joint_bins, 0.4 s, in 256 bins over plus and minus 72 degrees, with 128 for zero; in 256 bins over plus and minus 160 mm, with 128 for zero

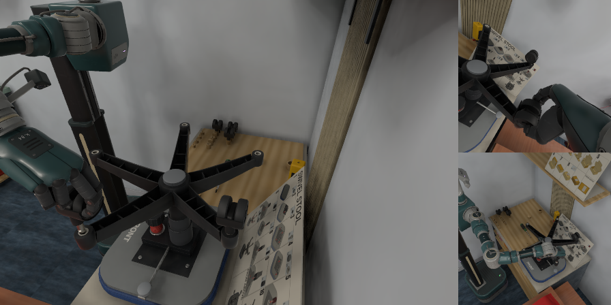R joints 83 111 -80 80 105 -59 -23, 326 -683 1121, -1 0 -100, 98 -20 -1, 40, tips 16 19 124, 24 74 125, 6 74 125, -10 43 56, -22 41 51. Torso joints 784. Base. Camera 592 -955 1429, -5 82 -57, 100 7 2

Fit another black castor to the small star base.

128 128 126 128 129 130 127 65 128 128 128 128 128 128 128 128 128 128 128 128 128 128 128 128 128 128 128
